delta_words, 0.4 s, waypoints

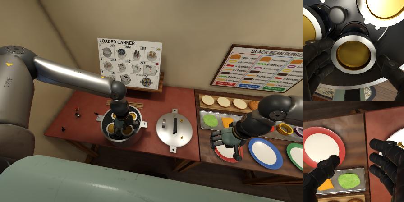R 340 585 174, 0 100 1, -98 -1 22, 45, tips 0 -30 145, 23 32 147, 0 32 147, -23 33 147. L -143 643 279, -3 100 -1, 98 3 21, 74, tips 0 46 145, 23 -39 146, 0 -46 147, -23 -40 147. Base. Camera 1593, 0 80 60, 100 0 0

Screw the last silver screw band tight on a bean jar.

R right 0 open 1t500500500i500500500m500500499r500501500 L up 12 ccw 24 open 1t500501500i500493500m500501500r500494500 B500500500
